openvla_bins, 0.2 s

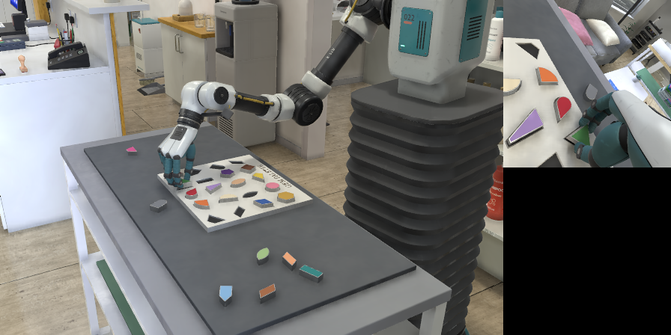R -177 32 1354, 0 91 41, -51 35 -79, 21, tips 15 28 124, 24 65 125, 6 63 126, -10 43 57, -22 41 52. Base. Camera 1426, 0 -91 -41

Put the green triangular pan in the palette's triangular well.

128 131 129 128 128 128 15 128 130 127 128 127 128 128 127 127 128 128 128 128 128 128 128 128 128
